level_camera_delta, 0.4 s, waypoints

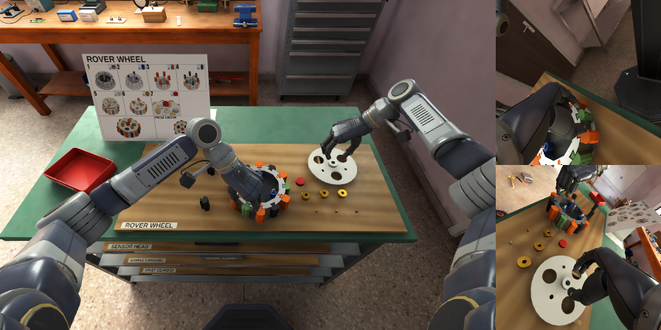R 285 554 474, -1 100 0, -100 -1 1, 38, tips 15 20 125, 24 73 125, 6 73 125, -10 40 66, -21 39 59. L -8 558 293, 0 100 0, -86 0 50, 17, tips 15 -24 124, 15 -70 125, 6 -44 74, -10 -40 66, -22 -39 60. Base. Head 0 52. Camera 638, 0 79 61, 100 0 0

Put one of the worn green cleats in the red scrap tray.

R500501500499500499500t500500500i500500500m500500500r500501499l500500499 L500510499500500500501t500500500i500500500m500500500r500500499l500500500 B500500500 E505498
